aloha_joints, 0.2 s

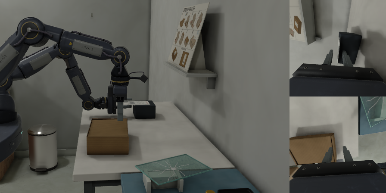R joints -24 50 -42 60 11 76 -4, 600 -221 164, 1 0 -100, -8 -100 0, 34. L joints 14 58 -13 93 -23 -66 -88, 692 329 77, 100 -1 0, 0 0 -100, 30. Torso joints 469. Base. Camera 515 -1346 496, 15 96 -22, 99 -15 3
[0.237, 1.019, -0.232, 1.615, -0.403, -1.157, -1.544, 0.28, -0.417, 0.864, -0.727, 1.056, 0.187, 1.325, -0.062, 0.30, 0.469, 0.000, 0.000, 0.000]

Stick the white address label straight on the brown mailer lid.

[0.236, 1.020, -0.232, 1.614, -0.402, -1.155, -1.544, 0.00, -0.416, 0.865, -0.727, 1.055, 0.187, 1.326, -0.062, 0.30, 0.469, 0.000, 0.000, 0.000]
